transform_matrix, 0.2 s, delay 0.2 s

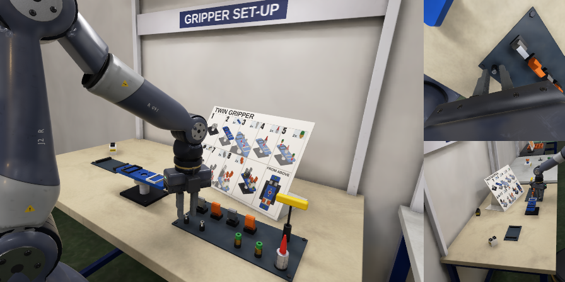R 382 -92 35, 0 0 -100, 87 -50 0, 24. Base. Camera -42 -423 373, 82 51 -26, 54 -84 5
matrix: 0.501 0.865 -0.001 0.382 0.865 -0.501 0.003 -0.092 0.002 -0.002 -1.000 0.035; gripper: 0.024
base: 0.000 0.000 0.000

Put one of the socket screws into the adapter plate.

matrix: 0.504 0.864 -0.001 0.382 0.864 -0.504 0.002 -0.091 0.001 -0.002 -1.000 0.034; gripper: 0.000
